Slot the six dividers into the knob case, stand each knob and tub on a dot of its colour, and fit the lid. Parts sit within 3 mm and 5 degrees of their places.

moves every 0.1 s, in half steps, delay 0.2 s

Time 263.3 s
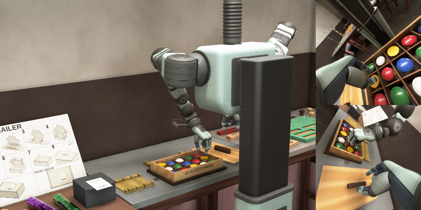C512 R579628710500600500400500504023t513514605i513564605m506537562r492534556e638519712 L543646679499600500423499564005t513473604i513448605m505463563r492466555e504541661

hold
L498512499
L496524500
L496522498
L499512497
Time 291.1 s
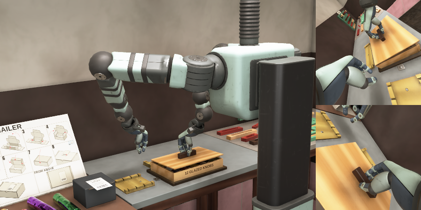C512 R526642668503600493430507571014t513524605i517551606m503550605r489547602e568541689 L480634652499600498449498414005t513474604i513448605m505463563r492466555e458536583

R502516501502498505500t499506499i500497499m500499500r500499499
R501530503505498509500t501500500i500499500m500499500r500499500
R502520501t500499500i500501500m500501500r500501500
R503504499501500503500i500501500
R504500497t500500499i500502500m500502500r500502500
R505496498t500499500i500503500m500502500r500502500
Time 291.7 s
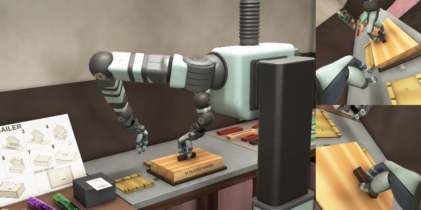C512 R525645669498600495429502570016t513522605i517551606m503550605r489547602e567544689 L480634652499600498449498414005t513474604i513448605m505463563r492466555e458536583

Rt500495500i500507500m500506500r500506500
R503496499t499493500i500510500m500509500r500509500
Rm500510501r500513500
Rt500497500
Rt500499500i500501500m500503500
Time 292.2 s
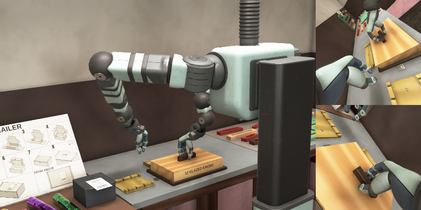C512 R526645669498600495429502570031t513517605i517561606m503559605r489557602e568544689 L480634652499600498449498414005t513474604i513448605m505463563r492466555e458536583

R503494499 L503494499t500503500i500497500
R503474499 L500470496t500506500i500494500
R504448500 L497444488t500509500i499491500
R507420503502496501500e521438512 L489430462t500508500i499492500
R514404509502490501500e535422519 L480430440
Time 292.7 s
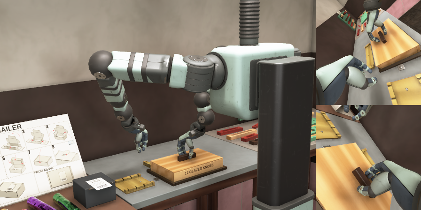C512 R525641669498600495429502570034t513515605i518563606m503562605r489563602e568539689 L480629652500600498449498414011t513477604i513444605m505463563r492466555e458532580

R531406523502486501500e564420532 L477452436
R548420540501484498500e594430544 L482478445
R566450557501482498500e628460558 L491494472
R578476570501478498500e657492560
R581492573500478500500e676512549
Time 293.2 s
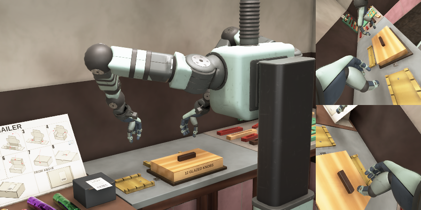C512 R533618675499600497421501561034t513515605i518562606m503562605r489563602e590521699 L474617638500600499449499414020t513484604i512438605m505463563r492466555e459528561

R581498571502478501500e677526528
R582498569503478499500e670530505
R581500567503478499500
R579500568503480499500
R575500566503484499500 L501498498
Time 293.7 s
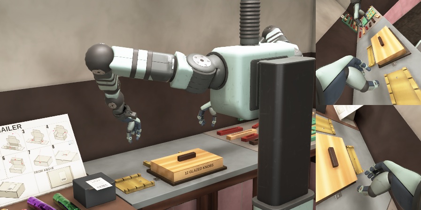C512 R555616695500600498410501544034t513515605i518562606m503562605r489563602e636527704 L475617638500600498449498414020t513484604i512438605m505463563r492466555e459528561

R560500555503490499500
R544500538501494498500
R524500520501496498500
hold
R501498498500500500500
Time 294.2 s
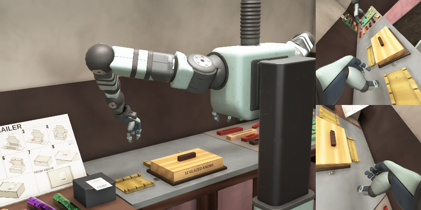C512 R572616710500600500406500534034t513515605i518562606m503562605r489563602e655531696 L475617638500600498449498414020t513484604i512438605m505463563r492466555e459528562

hold
hold
hold
hold
hold
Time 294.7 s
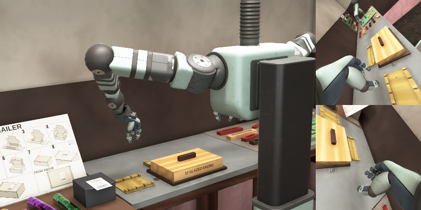C512 R572616710500600500406500534034t513515605i518562606m503562605r489563602e656532696 L475617638500600498449498414020t513484604i512438605m505463563r492466555e459528562

hold
hold
hold
hold
hold
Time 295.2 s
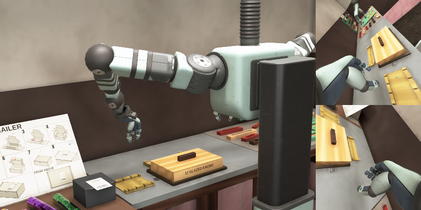C512 R572616710500600500406500534034t513515605i518562606m503562605r489563602e655532696 L475617638500600498449498414020t513484604i512438605m505463563r492466555e459528562

done
